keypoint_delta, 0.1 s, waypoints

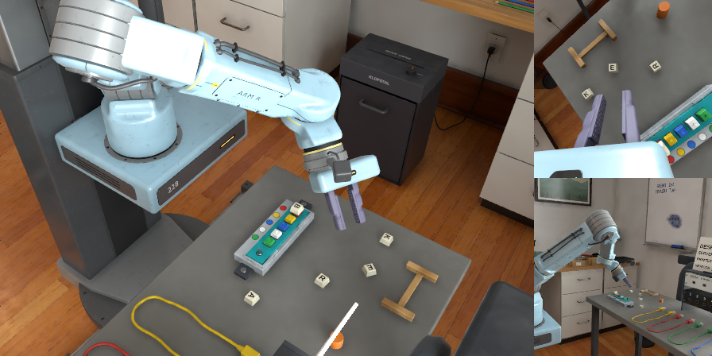R 117 646 578, 28 74 -61, -91 0 -42, 24. Camera 1529, 0 69 72, 100 0 0

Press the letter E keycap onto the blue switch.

R527514487489493482485494491
